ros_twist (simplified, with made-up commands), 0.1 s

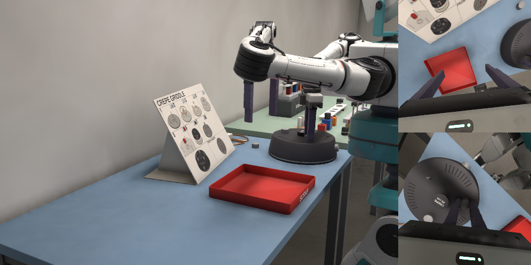R 338 -53 93, 0 0 -100, -68 74 0, 29. L 365 234 216, 0 0 -100, 0 -100 0, 128. Base. Camera -369 1374 502, 64 -73 -25, -75 -66 0

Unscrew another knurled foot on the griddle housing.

right_twist: {linear: {x: 0.000, y: 0.000, z: 0.000}, angular: {x: 0.00, y: 0.00, z: 2.25}}
right_gripper: {position: 0.000}
left_twist: {linear: {x: 0.000, y: 0.000, z: 0.000}, angular: {x: 0.00, y: 0.00, z: 0.00}}
left_gripper: {position: 0.128}
cmd_vel: {linear: {x: 0.000, y: 0.000}, angular: {z: 0.00}}
